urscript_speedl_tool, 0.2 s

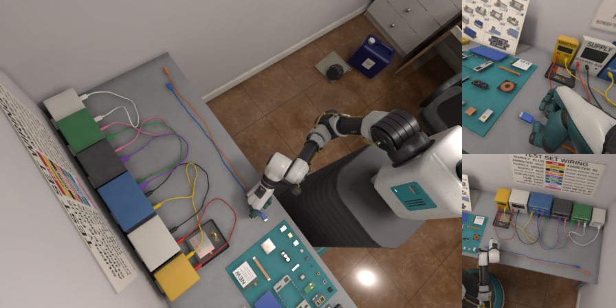R 321 1091 122, 27 91 -32, -77 0 -64, 12, tips 17 27 107, 18 66 108, 6 43 74, -10 40 66, -21 39 60. Base. Camera 1118, 18 94 30, 98 -18 0

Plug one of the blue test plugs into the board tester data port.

speedl(in_tool([-0.001, 0.007, 0.005, 0.00, 0.00, 0.00]), a=5)
rq_move(222)
set_thumb([0.000, 0.000, 0.000])
set_index([0.000, 0.000, 0.000])
set_middle([0.000, 0.000, 0.000])
set_ring([0.000, 0.000, 0.000])
set_little([0.000, 0.000, 0.000])
set_base([0.000, 0.000, 0.00])
